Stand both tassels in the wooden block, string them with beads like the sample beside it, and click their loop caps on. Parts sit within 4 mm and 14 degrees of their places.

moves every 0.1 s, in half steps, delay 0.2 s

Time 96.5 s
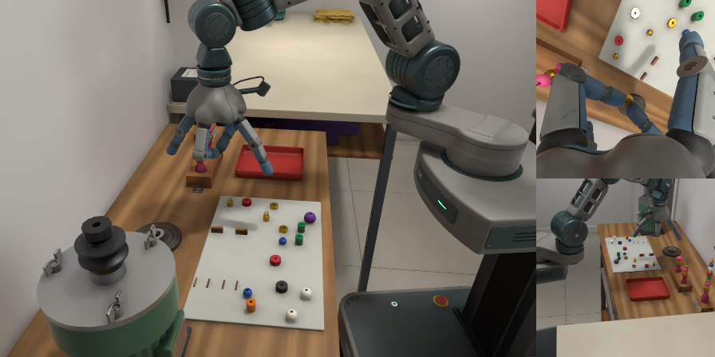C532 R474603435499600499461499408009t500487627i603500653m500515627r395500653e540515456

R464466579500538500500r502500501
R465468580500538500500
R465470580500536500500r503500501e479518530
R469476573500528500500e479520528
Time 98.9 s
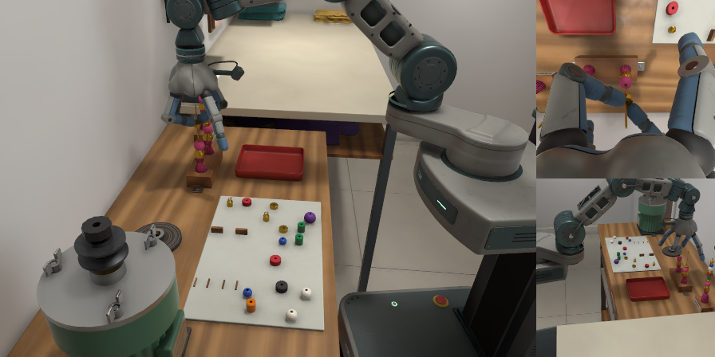C532 R460606469500600499423500436009t500487627i602500653m500515627r397500653e530524469

hold
hold
hold
Rt500501499m500498499
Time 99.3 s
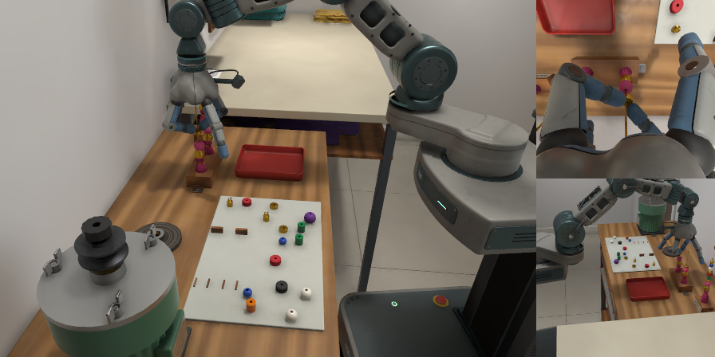C532 R460609469499600500423499436009t500487627i602500653m500515627r397500653e529524469

Rt500500499m500500499
Rt500498500m500502500
Rt500495500m500505500
Rt500491500i506500497m500508500r494500497
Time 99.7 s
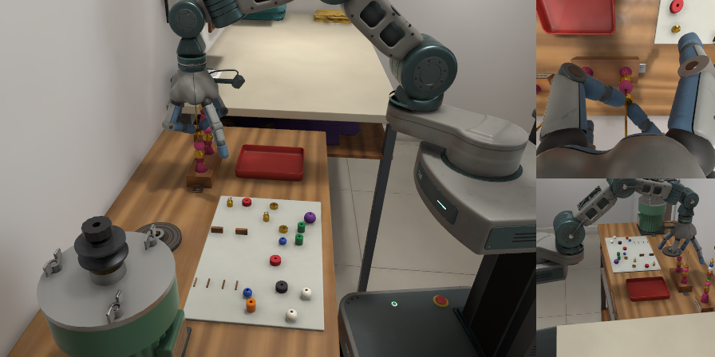C532 R460609469499600500423499436009t500486627i602500653m500515627r397500653e529524469

Rt500493500i513500492r488500493
Ri514500491m500504500r487500491
Ri514500490r487500490
R500486500i511500492r490500492
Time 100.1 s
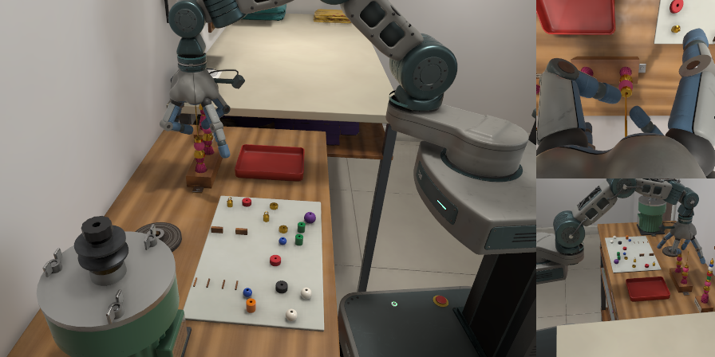C532 R460609469499600500423499436025t500478627i610500649m500522627r390500649e529524469

R500464500500502500500i508500494r492500494
R500436500500506500500
R500414500500512500500i502500498
R511422489500516500500r499500499
